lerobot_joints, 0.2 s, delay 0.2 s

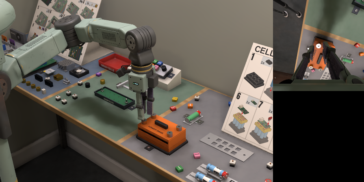R joints 8 97 77 107 79 100 154, 443 -416 98, 0 0 -100, 100 -2 0, 27. Torso joints 564. Base. Camera -648 -953 856, 78 40 -49, 43 -90 -5
{"j1.pos": 8.3, "j2.pos": 97.2, "j3.pos": 77.3, "j4.pos": 107.0, "j5.pos": 79.2, "j6.pos": 99.8, "j7.pos": 154.3, "grip.pos": 22, "t1.pos": 563.7, "forward.pos": 0.0, "left.pos": 0.0, "turn_left.pos": 0.0}

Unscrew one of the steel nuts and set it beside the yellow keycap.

{"j1.pos": 7.7, "j2.pos": 95.5, "j3.pos": 79.3, "j4.pos": 108.4, "j5.pos": 81.1, "j6.pos": 98.1, "j7.pos": 154.3, "grip.pos": 22, "t1.pos": 563.7, "forward.pos": 0.0, "left.pos": 0.0, "turn_left.pos": 0.0}
